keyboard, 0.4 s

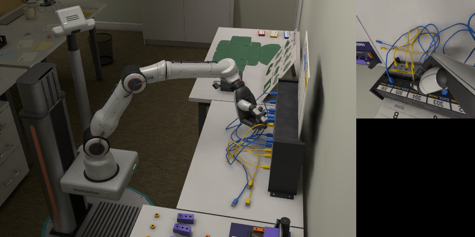R 323 952 1395, 58 1 -81, 0 100 2, 0, tips 22 60 176, 23 82 177, 9 64 89, -14 60 80, -31 59 72. Base. Camera 1144, -2 55 83, 100 3 0

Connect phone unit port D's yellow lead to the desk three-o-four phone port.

> d6 s2
